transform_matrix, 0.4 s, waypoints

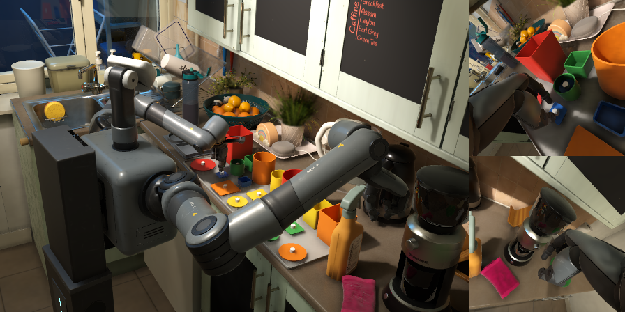R 402 -551 1215, 0 0 -100, 82 -57 0, 8, tips 17 29 123, 25 63 125, 6 44 75, -13 41 66. L 527 229 958, 1 -1 -100, -61 -79 0, 8, tips 17 -29 123, 25 -64 125, 6 -44 75, -13 -40 67. Base. Camera -444 -1088 1826, 55 70 -45, 80 -60 4
right matrix: 0.568 0.823 0.002 0.402 0.823 -0.568 0.002 -0.551 0.003 0.001 -1.000 1.215; gripper: 0.008; thumb: 0.017 0.029 0.123; index: 0.025 0.063 0.125; middle: 0.006 0.044 0.075; ring: -0.013 0.041 0.066
left matrix: 0.792 -0.611 0.006 0.527 -0.611 -0.792 -0.007 0.229 0.009 0.002 -1.000 0.958; gripper: 0.008; thumb: 0.017 -0.029 0.123; index: 0.025 -0.064 0.125; middle: 0.006 -0.044 0.075; ring: -0.013 -0.040 0.067
base: 0.000 0.000 0.000

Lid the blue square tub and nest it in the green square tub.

right matrix: 0.568 0.823 0.002 0.401 0.823 -0.568 0.002 -0.551 0.003 0.001 -1.000 1.215; middle: 0.006 0.044 0.074
left matrix: 0.792 -0.611 0.004 0.525 -0.611 -0.792 -0.007 0.228 0.008 0.003 -1.000 0.936; thumb: 0.017 -0.029 0.124
